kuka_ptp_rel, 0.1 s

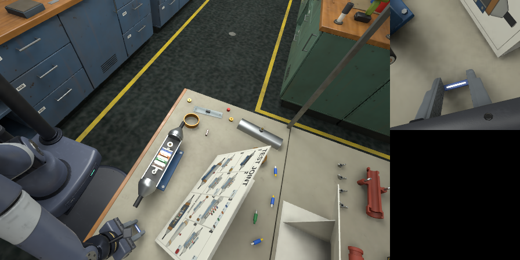R joints 24 41 108 57 45 48, 456 -33 20, 28 52 -81, 88 -47 -1, 36. Torso joints 455. Base. Camera 620 -65 785, -13 55 -83, 94 34 8

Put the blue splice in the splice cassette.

PTP_REL {A1 0.03, A2 -0.28, A3 0.04, A4 -0.22, A5 0.14, A6 0.27}
GRIP(31.7)
